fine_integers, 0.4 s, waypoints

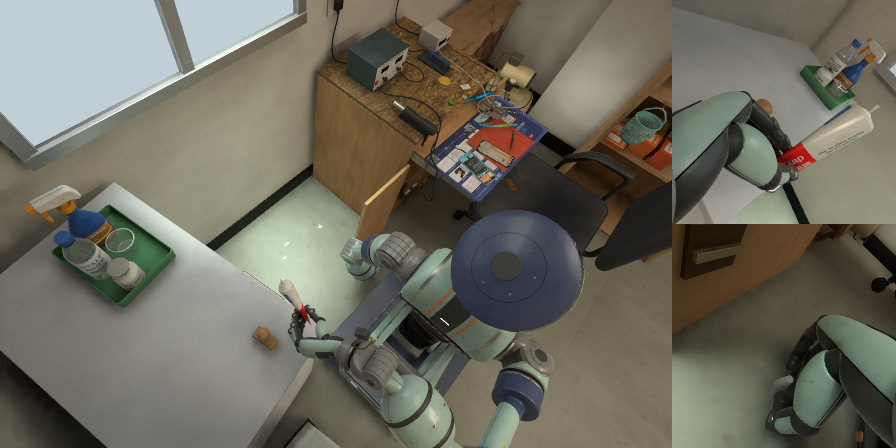R -171 -354 -3, 1 1 -100, -99 -16 -1, 16, tips 17 25 107, 17 69 108, 6 43 74, -10 40 66. L 408 -272 952, -41 -81 -41, -91 36 21, 7, tips 15 -35 125, 21 -57 126, 4 -56 125, -13 -52 122. Camera 557 -120 1785, -39 -27 -88, -68 72 8
-17132,-35448,-338,-23820,20310,44,1560,1735,2537,10658,1737,6857,10781,637,4337,7426,-1014,4008,6604,40797,-27197,95177,12536,-16061,5564,694,1534,-3483,12488,2097,-5719,12559,440,-5636,12481,-1257,-5210,12167

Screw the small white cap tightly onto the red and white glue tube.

-16640,-35622,-71,-23820,20313,35,1556,1745,2552,10663,1639,6853,10774,634,4379,7473,-1016,4007,6613,40815,-27182,95229,12532,-16050,5592,0,1701,-5280,11887,2019,-4333,11981,445,-5603,12471,-1162,-4877,12048
